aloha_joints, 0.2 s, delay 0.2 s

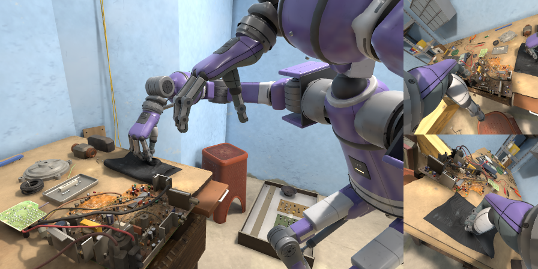R joints 118 62 -68 96 93 -66 -14, 600 -250 31, -3 -3 -100, 70 71 -4, 0, tips 16 38 125, 22 48 125, 4 47 125, -13 47 122. L joints 156 31 -75 113 83 -102 80, 505 43 232, 0 0 -100, -100 0 0, 96, tips 15 12 123, 21 -106 124, 4 -106 125, -13 -107 122. Torso joints 169. Camera 649 414 353, -29 -89 -35, -95 31 2
[2.714, 0.544, -1.301, 1.977, 1.450, -1.785, 1.395, 1.00, 0.015, 0.012, 0.123, 0.021, -0.106, 0.124, 0.004, -0.106, 0.125, -0.013, -0.107, 0.122, 2.053, 1.085, -1.191, 1.675, 1.618, -1.152, -0.246, 0.00, 0.016, 0.038, 0.125, 0.022, 0.048, 0.125, 0.004, 0.047, 0.125, -0.013, 0.047, 0.122, 0.169]

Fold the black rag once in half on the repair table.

[2.714, 0.544, -1.301, 1.977, 1.450, -1.785, 1.395, 1.00, 0.015, 0.012, 0.123, 0.021, -0.106, 0.124, 0.004, -0.106, 0.125, -0.013, -0.107, 0.122, 2.029, 1.120, -1.185, 1.698, 1.628, -1.130, -0.262, 0.00, 0.017, 0.059, 0.117, 0.020, 0.037, 0.120, 0.005, 0.042, 0.122, -0.013, 0.048, 0.122, 0.169]
